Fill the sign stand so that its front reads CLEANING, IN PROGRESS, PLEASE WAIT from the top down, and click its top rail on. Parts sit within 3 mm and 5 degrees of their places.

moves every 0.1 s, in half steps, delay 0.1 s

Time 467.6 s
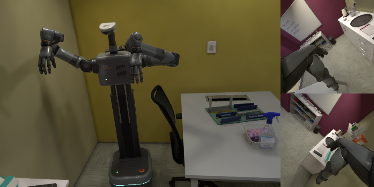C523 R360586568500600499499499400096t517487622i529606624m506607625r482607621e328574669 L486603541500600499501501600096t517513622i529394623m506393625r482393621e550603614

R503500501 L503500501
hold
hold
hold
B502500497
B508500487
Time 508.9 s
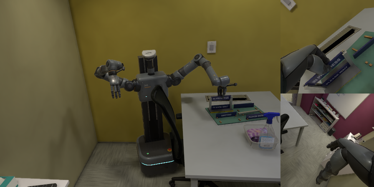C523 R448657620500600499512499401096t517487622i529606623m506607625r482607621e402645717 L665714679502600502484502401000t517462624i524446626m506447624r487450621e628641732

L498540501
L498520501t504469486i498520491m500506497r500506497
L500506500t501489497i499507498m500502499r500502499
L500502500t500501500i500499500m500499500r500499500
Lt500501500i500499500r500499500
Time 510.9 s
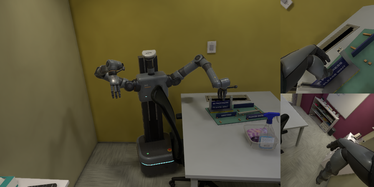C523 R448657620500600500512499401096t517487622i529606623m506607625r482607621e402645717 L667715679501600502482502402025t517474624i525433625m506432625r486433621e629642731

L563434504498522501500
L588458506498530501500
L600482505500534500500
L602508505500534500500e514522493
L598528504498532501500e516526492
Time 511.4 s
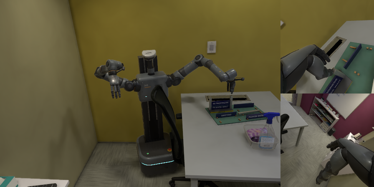C523 R448657620500600499512499401096t517487622i529606623m506607625r482607621e402645717 L687702680500600501459501409025t517474624i525433625m506432625r486433621e630643734

L582554503497528499500e518530491
L567578503499524498500e517530487
L556590501499520498500e512528481
L548588502497520499500e509524478
L536566499497526499500e510520498
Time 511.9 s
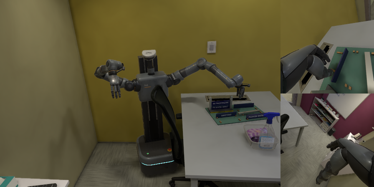C523 R448657620500600499512499401096t517487622i529606623m506607625r482607621e402645717 L706719681500600500440500420025t517474624i525433625m506432625r486433621e634650730

L523542500497532499500e514518527
L510522503497530499500e521524545
L503508503500524500500e531556567
L499504498500522500500e544610579
L499506496500522500500e534612564
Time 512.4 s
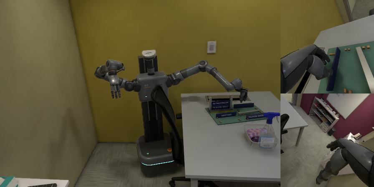C523 R447657620500600499512499401096t517487622i529606623m506607625r482607621e402645717 L711726681500600500422500437025t517474624i525433625m506432625r486433621e638658737

L495508491498522501500
L500500500500520500500
L498500501500542500500e502556544
L497502499498576501500
L501502504498596501500
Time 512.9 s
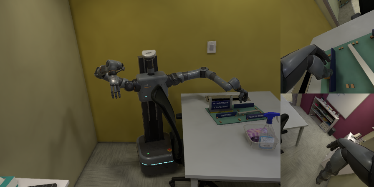C523 R447657620500600500512500401096t517487622i529606623m506607625r482607621e402645717 L710728680499600500406499465025t517474624i525433625m506432625r486433621e643678750

L504498505500604500500
L501498502500604500500e479538559
L497498499498604501500
L498500501498606501500
L501502502498606501500
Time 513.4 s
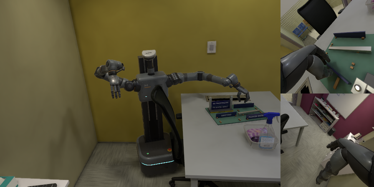C523 R447657620500600500512500401096t517487622i529606623m506607625r482607621e402645717 L710727680500600500417500556025t517474624i525433625m506432625r486433621e639692767

L502500499498604501500
L501500497500604500500
L499498496500596500500
L499498498500582500500
L500498500500554500500
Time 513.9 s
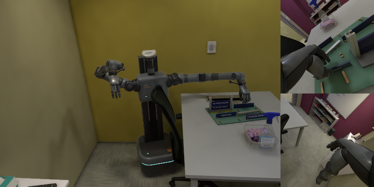C523 R448657620500600499512499401096t517487622i529606623m506607625r482607621e402645717 L710727680499600500494500600025t517474624i525433625m506432625r486433621e641694759

L501498502499524498500
hold
L499500503500500500500
L500500500
L500504500
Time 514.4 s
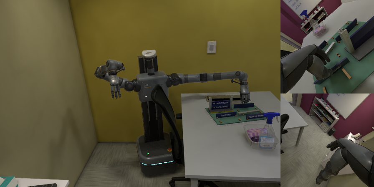C523 R448657620500600499512499401096t517487622i529606623m506607625r482607621e402645717 L710727681500600499511501599025t517474624i525433625m506432625r486433621e643692752

L498508501
L497520503
L497530503t500499500m500501500r500501500e498510507
L499536503t500494500i500505500m500506500r501506500e498506507
L501534502e499510503
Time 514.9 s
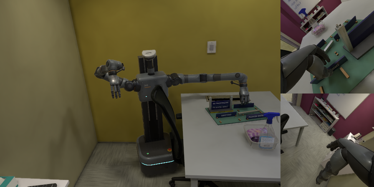C523 R448657620500600499512499401096t517487622i529606623m506607625r482607621e402645717 L710732681500600499511501599025t517474624i525433625m506433625r486433621e643694753

L498524501i500505500m500506500r501506500
L500514500t500495500i500505500m500506500r501506500
L500506500i500505500m500506500r501506500
L500502500t500496500i500505500m500506500r501506500
Lt500495500i499506500m500506499r501506499
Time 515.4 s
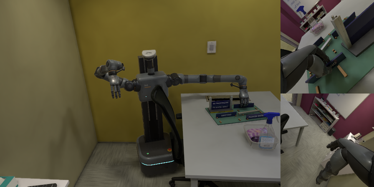C523 R448657620500600500512499401096t517487622i529606623m506607625r482607621e402645717 L710737681500600499511501599008t517466624i525441625m506442625r487443621e642696753

Lt500495500i499505500m500506499
Lt499500500i499506500m500501500r500503500
Lt501491497i500505498m500503499r500504500
L500498500t503476490i499512494m500506496
L500494500t505463481i499518490m500510494r500505498
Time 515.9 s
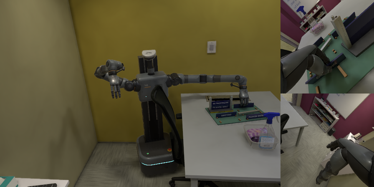C523 R448657620500600499512499401096t517487622i529606623m506607625r482607621e402645717 L710737681500600499511501599002t517465624i524446625m506446625r487448621e642696754

L500480500t505463480i498520490m500510494r501506497
L500462500t505464481i498521490m500511495r501507497
L500446500r500506497
L498438501i498522489
L500444500m500511494
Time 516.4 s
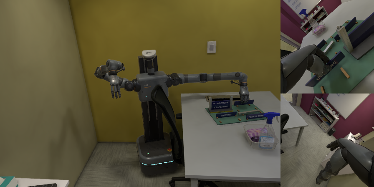C523 R448657620500600499512499401096t517487622i529606623m506607625r482607621e402645717 L710728681500600499511501599000t517462623i524445625m506447625r487450621e643693753

L500460500
L500478500
L500492500
L500498500
hold
hold
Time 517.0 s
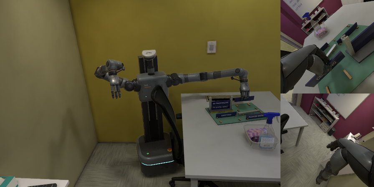C523 R448657620500600499512499401096t517487622i529606623m506607625r482607621e402645717 L710721681500600499511501599000t517462623i524445625m506447625r487450621e643689752

L500500500500484500500
L500500500500458500500e490508547
L499500503500430500500
L498498501500412500500
L500498500500402500500
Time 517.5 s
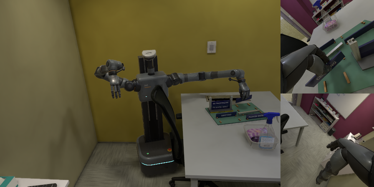C523 R448657620500600500512499401096t517487622i529606623m506607625r482607621e402645717 L710721681500600500474500597000t517462623i524445625m506447625r487450621e641691761

L499500498500400500500
L499502498500400500500
L499500498499398498500
L499498498499398498500
L500500500500398500500e516458456
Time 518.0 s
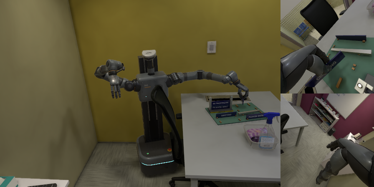C523 R448657620500600499512499401096t517487622i529606623m506607625r482607621e402645717 L710721681500600499407500538000t517462623i524445625m506447625r487450621e639689768

L502500499500398500500
L502500499502398499500
L501498502502408499500e508422418
L501496502500422500500
L496488501500438500500
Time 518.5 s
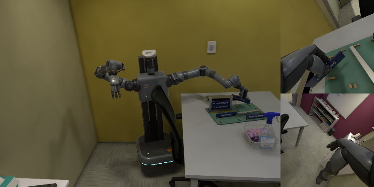C523 R448657620500600499512499401096t517487622i529606623m506607625r482607621e402645717 L710721681500600500412499452000t517462623i524445625m506447625r487450621e642675752

L492472501499452498500
L481452501501466497500
L468430499502476499500
L454420498503482501500
L445420497502480499500
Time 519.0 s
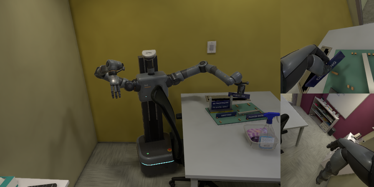C523 R448657620500600499512499401096t517487622i529606623m506607625r482607621e402645717 L705709681501600500435500424000t517462623i524445625m506447625r487450621e640660740

L449442495502482499500
L463470497501488502500
L471492498501492502500
L476498498500490500500
L476496498502490499500e490476495
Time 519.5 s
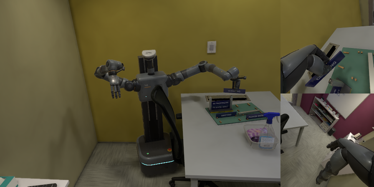C523 R448657620500600500512500401096t517487622i529606623m506607625r482607621e402645717 L694700680501600501445501416000t517462623i524445625m506447625r487450621e640660740

L476494498503492501500e487468494
L475490501500490500500e487468499
L467494502500486500500e486470497
L442498498503478501500e476454488
L417500495504468500500e465440481
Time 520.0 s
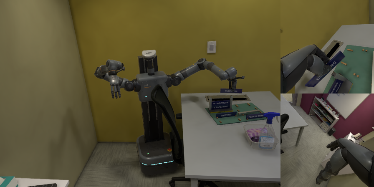C523 R448657620500600499512499401096t517487622i529606623m506607625r482607621e402645717 L686698680501600502455502411000t517462623i524445625m506447625r487450621e637654739

L408498494504466499500e462442478
L415500495503468501500e464454479
L441502496501478502500e474468482
L465502498501486502500e484480487
L485502499e493490492
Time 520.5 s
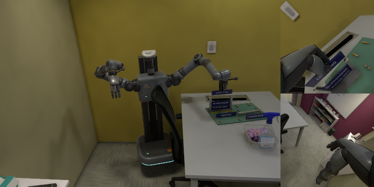C523 R447657620500600499512499401096t517487622i529606623m506607625r482607621e402645717 L666699679501600504479504402000t517462623i524445625m506447625r487450621e628641735

hold
Lt504466482
hold
L500500500501500502500
L500506500500500504500e499498496
L502512499499500509500e495496493
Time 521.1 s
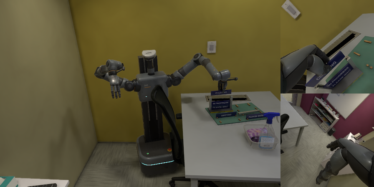C523 R448657620500600499512499401096t517487622i529606623m506607625r482607621e402645717 L665699679500600505481505402000t517462623i524445625m506447625r487450621e627639734

L502512499499500509500e495496491
L502512499e495496491
L500512500e496498495
L500512500
L503512501
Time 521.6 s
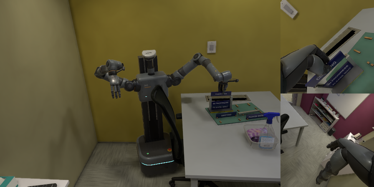C523 R448657620500600499512499401096t517487622i529606623m506607625r482607621e402645717 L665702678495600504481503402000t517462623i524445625m506447625r487450621e626638732

L504512500
L503512501
L500514500
L498516501500500496500
L497520499500500494500
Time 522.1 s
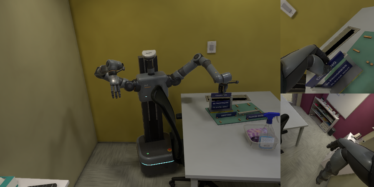C523 R448657620500600499512499401096t517487622i529606623m506607625r482607621e402645717 L666706679495600504480503402000t517462623i524445625m506447625r487450621e627639731

L496528500500500494500
L496534501500500496500
L498528501
L500518500t503475489i499516492m500507496r500503498
Lt501492498i500505498m500502499r500501500
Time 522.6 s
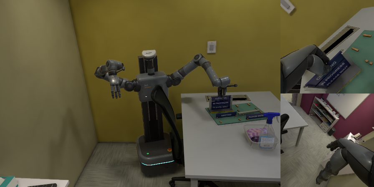C523 R448657620500600499512499401096t517487622i529606623m506607625r482607621e402645717 L665713678499600505481505402000t517462623i524445625m506447625r487450621e627640730

Lt500501500i500499500m500499500r500499500
L500500500t500501500i500499500m500499500r500499500
Lt500501500i500498500m500498500r500498500
Lt500502500i500498500m500498500r500497500
Lt500506500i501494500m500492500r499492500
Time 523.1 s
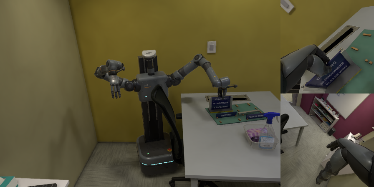C523 R448657620500600499512499401096t517487622i529606623m506607625r482607621e402645717 L665714678499600505481504402004t518464623i524442625m506445625r487448621e628641730

Lt499507500r499492500
Lt499503500i500497500r499492500
hold
hold
hold
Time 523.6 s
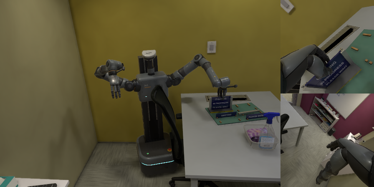C523 R448657620500600499512499401096t517487622i529606623m506607625r482607621e402645717 L665714678499600505481504402016t517470624i525437625m506438625r486438621e628641730

L500484500t500503500i500497500m500497500r500496500
L500468500499502498500t500508500i501492500m500492500r499491500
L502452499499506498500t500510500i501490500m500490500r499490500
L505444496500512500500
L512456493500522500500
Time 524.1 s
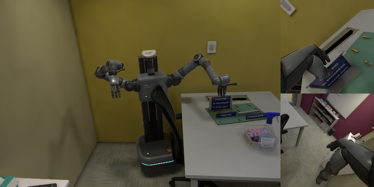C523 R448657620500600500512499401096t517487622i529606623m506607625r482607621e402645717 L665708678500600504479504402028t517475624i526431625m506431625r485430621e626639732

L518478491499530498500
L522494490499536498500
L521498488497538499500
L521500488497538499500
L521500488499538498500
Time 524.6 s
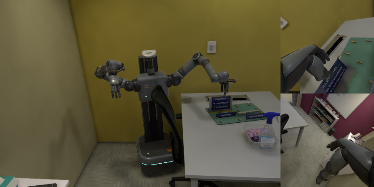C523 R448657620500600500512500401096t517487622i529606623m506607625r482607621e402645717 L670702676502600503453504412036t517479624i526427625m506427625r485427621e626638736

L521500488499538498500
L521500488497538499500
L524498489497538499500
L522500490497538499500e502500527
L521500488497540499500e502502527
